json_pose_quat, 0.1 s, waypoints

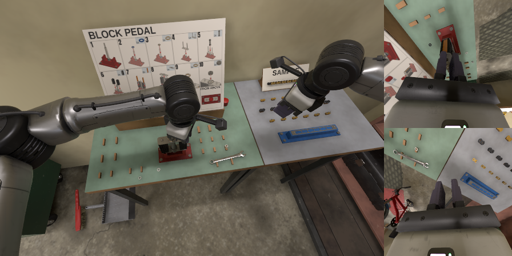R 480 -317 202, 13 12 -98, 66 -75 0, 17. L 465 -20 147, 0 0 -100, -87 50 0, 11. Base. Head -8 60. Camera 226 -10 604, 49 -7 -87, -14 -99 0
{"right": {"position": [0.480, -0.317, 0.202], "rotation": [0.032, -0.931, -0.354, -0.081], "gripper": 0.017}, "left": {"position": [0.465, -0.020, 0.147], "rotation": [0.000, -0.501, 0.866, 0.000], "gripper": 0.011}, "base": [0.000, 0.000, 0.000], "head": [-0.144, 1.049]}

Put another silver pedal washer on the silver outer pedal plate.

{"right": {"position": [0.481, -0.317, 0.203], "rotation": [0.031, -0.931, -0.353, -0.082]}, "left": {"position": [0.465, -0.020, 0.142], "rotation": [0.000, -0.501, 0.865, 0.000], "gripper": 0.009}, "base": [0.000, 0.000, 0.001]}
